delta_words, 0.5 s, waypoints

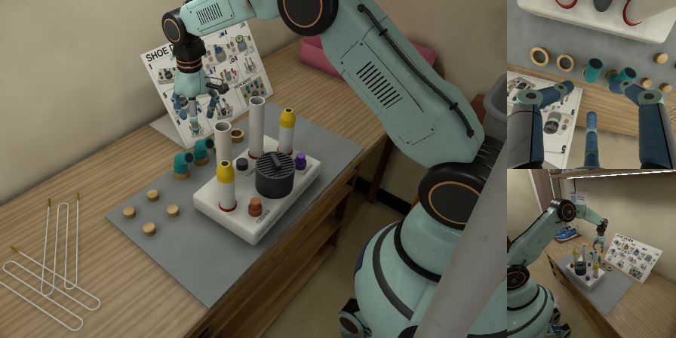R -148 591 792, 0 100 -1, -83 0 -56, 61, tips 0 -39 147, 33 20 147, -33 20 147. Base. Camera 756, 0 70 71, 100 -1 0

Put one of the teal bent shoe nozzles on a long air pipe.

R left 2 down 30 away 4 tipaway 0t500500500i501501500m500500500 B500500500
